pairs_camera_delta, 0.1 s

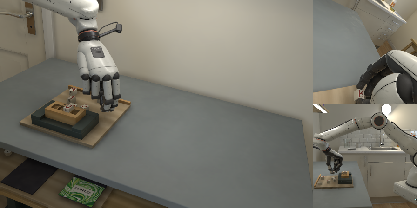R -161 -2 927, -8 88 47, 48 45 -75, 15, tips 21 48 176, 34 86 178, 9 83 176, -14 58 83, -30 58 75. Camera 539, 10 -86 -50

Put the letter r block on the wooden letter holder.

position x=-15 y=-8 z=-13 rotation rx=-1.4 ry=+7.8 rz=+5.3 grip=-15 thumb thumb_x=+2 thumb_y=+7 thumb_z=-2 index index_x=-1 index_y=-6 index_z=-1 middle middle_x=+0 middle_y=-1 middle_z=+0 ring ring_x=+0 ring_y=+1 ring_z=-2 little little_x=+0 little_y=+1 little_z=-2
